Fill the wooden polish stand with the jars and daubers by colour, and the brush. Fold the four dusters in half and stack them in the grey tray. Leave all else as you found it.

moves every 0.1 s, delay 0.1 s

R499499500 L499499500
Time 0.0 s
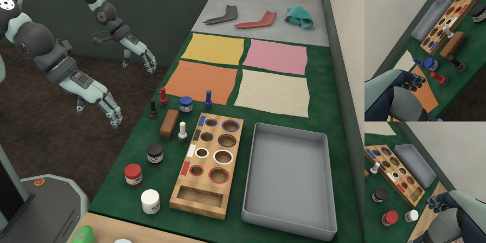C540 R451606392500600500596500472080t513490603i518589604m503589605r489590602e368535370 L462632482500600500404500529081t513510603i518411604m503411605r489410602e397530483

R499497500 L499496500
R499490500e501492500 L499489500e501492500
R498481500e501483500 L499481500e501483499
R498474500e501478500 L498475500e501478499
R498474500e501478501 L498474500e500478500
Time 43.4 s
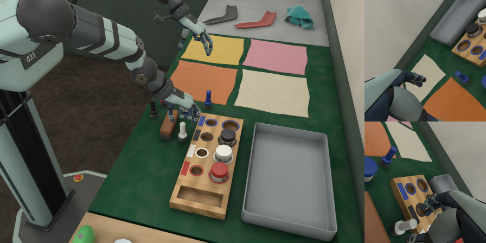C540 R499640428500600500600500506044t512511605i520568605m505567605r492534555e439546386 L510618487500600500405500530081t513511603i520411604m505411605r491466556e444515488

R499511500e505512499
R499512500
R499511499
R499509499
R499506500
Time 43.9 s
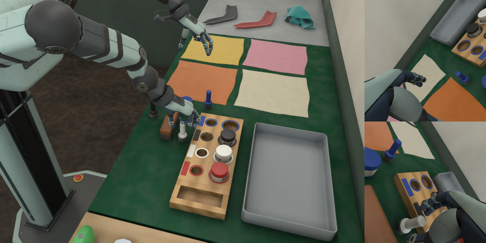C540 R499647427500600500600500506044t512511605i520568605m505567605r492534555e441552386 L510618487500600500405500530081t513511603i520411604m505411605r491466556e444515488

R499504500
hold
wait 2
Rt500503500i500496500m500497500
Rt500505500i500495500m500495500
Rt500505500
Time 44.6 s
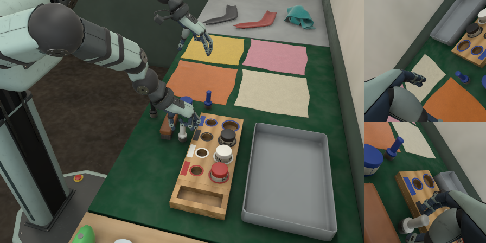C540 R499648428500600500600500506042t512512605i520566605m505566605r492534555e442552387 L510618487500600500405500530081t513511603i520411604m505411605r491466556e444515488

Rt500505500i499495500m500495500
Rt500504500i500495500m500495500
Rt500505500i500495500
Rt500505500i500495500m500495500
Rt500505500i500495500m500495500
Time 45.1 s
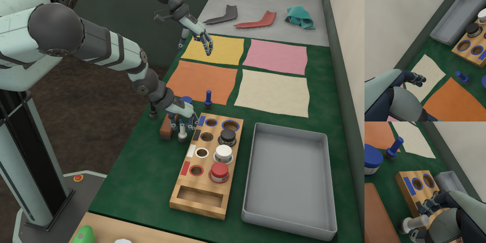C540 R499648428500600500600500506026t513520605i520558605m505558605r492534555e442552387 L510618487500600500405500530081t513511603i520411604m505411605r491466556e444515488

Rt500505500i500495500
Rt500505500i500495500m500495500
Rt500505500i500495500m500495500
Rt500505500i500495500
Rt500505500i500495500m500495500
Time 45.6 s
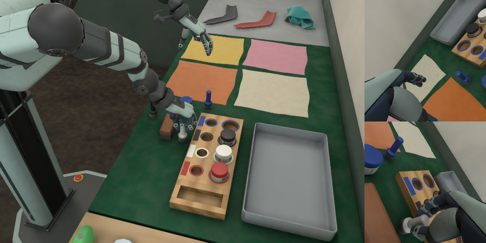C540 R499648428500600500600500506013t513526605i520552605m505552605r492534555e442552387 L510618487500600500405500530081t513511603i520411604m505411605r491466556e444515488

Rt500501500i500499500m500495500
Rt500505498i499498499m500499499
Rt501511496i499496498m500497498r500500498
Rt501513496i499495498
Rm500496498r500500497
